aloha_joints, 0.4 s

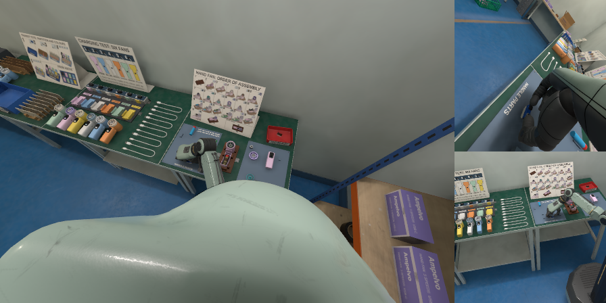R joints -34 4 100 31 -79 -67, 422 356 819, 17 5 -98, -14 99 3, 12, tips 22 33 129, 24 77 131, 8 53 89, -13 48 79. Torso joints 686. Base. Head 19 60. Camera 93 21 1649, 47 16 -87, 32 -95 0
[-0.585, 0.075, 1.745, 0.541, -1.380, -1.170, 0.11, 0.022, 0.033, 0.129, 0.024, 0.077, 0.131, 0.008, 0.053, 0.089, -0.013, 0.048, 0.079, 0.686, 0.000, 0.000, 0.000, 0.327, 1.047]

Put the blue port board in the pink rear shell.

[-0.585, 0.076, 1.749, 0.540, -1.385, -1.167, 0.08, 0.022, 0.034, 0.127, 0.024, 0.075, 0.129, 0.008, 0.053, 0.085, -0.013, 0.048, 0.075, 0.686, 0.000, 0.000, 0.000, 0.324, 1.047]
